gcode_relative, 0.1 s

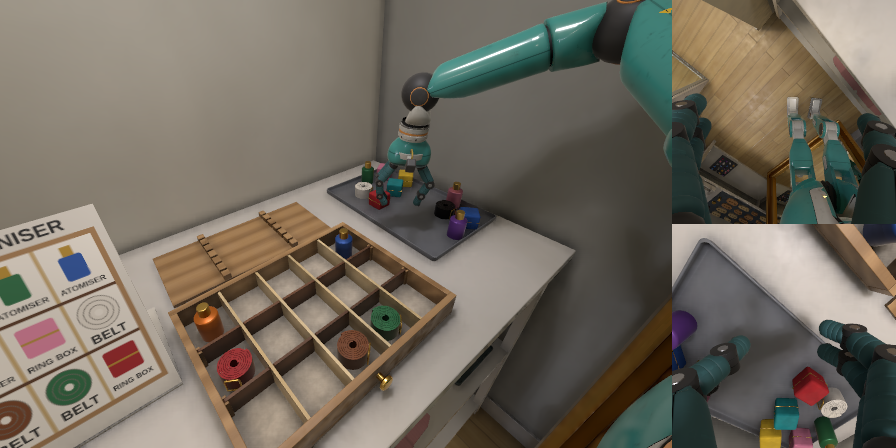R 302 -608 952, 6 0 -100, 100 6 6, 60, tips 0 -39 146, 12 38 147, -12 38 147. L 465 201 1059, 1 0 -100, 0 -100 0, 126, tips 0 75 145, 12 -74 147, -12 -74 147. Base. Camera 339 27 1323, 15 -80 -58, -98 -17 -2

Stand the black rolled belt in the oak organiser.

T1 G91 G1 X-17.1 Y-15.3 Z0.1 A0.2 B-0.3 C0.3 S60.2
